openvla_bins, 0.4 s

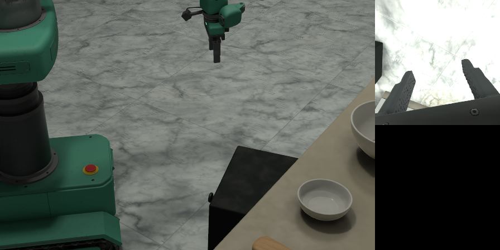R 86 -231 1990, 4 79 61, -14 -60 79, 70. Camera 1445, 0 -82 -58

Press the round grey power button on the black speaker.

120 192 99 145 163 105 58
